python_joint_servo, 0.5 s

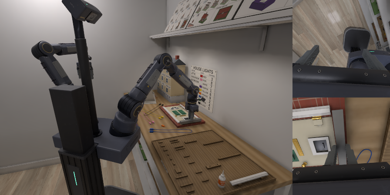R joints 14 39 -39 85 12 48 6, 418 -518 934, 0 0 -100, -82 -57 0, 21. L joints -6 -9 -4 99 -21 91 2, 322 311 1230, 0 0 -100, 0 -100 0, 110. Torso joints 587. Base. Camera -693 -589 1471, 89 34 -32, 34 -94 -3
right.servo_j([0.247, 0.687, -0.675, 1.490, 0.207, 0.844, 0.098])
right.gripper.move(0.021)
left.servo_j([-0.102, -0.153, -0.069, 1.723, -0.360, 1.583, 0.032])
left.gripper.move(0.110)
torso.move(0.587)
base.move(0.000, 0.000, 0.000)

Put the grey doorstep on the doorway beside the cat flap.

right.servo_j([0.261, 0.706, -0.666, 1.487, 0.216, 0.827, 0.095])
right.gripper.move(0.000)
